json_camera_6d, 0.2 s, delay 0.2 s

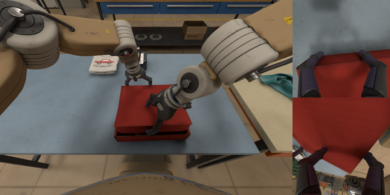R 7 69 416, -43 44 79, 3 88 -47, 84, tips 0 -46 146, 0 55 146. L -34 -61 604, 13 43 89, 99 -10 -10, 97, tips 0 57 146, 0 -57 147. Base. Head 0 52. Camera 484, 0 -61 -79
{"right": {"position": [0.007, 0.069, 0.416], "rotation": [0.902, 0.175, 0.395, 0.034, 0.883, -0.469], "gripper": 0.084, "thumb": [0.000, -0.046, 0.146], "index": [0.000, 0.055, 0.146]}, "left": {"position": [-0.034, -0.061, 0.604], "rotation": [-0.043, -0.899, 0.435, 0.990, -0.096, -0.101], "gripper": 0.097, "thumb": [0.000, 0.057, 0.146], "index": [0.000, -0.057, 0.147]}, "base": [0.000, 0.000, 0.000], "head": [-0.001, 0.907]}

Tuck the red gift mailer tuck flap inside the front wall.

{"right": {"position": [0.008, 0.070, 0.421], "rotation": [0.902, 0.176, 0.396, 0.034, 0.882, -0.470], "gripper": 0.071, "thumb": [0.000, -0.048, 0.147], "index": [0.000, 0.047, 0.147]}, "left": {"position": [-0.034, -0.060, 0.604], "rotation": [-0.045, -0.900, 0.434, 0.990, -0.097, -0.099], "gripper": 0.096, "thumb": [0.000, 0.056, 0.146], "index": [0.000, -0.056, 0.147]}, "base": [0.000, 0.000, 0.000], "head": [-0.001, 0.907]}
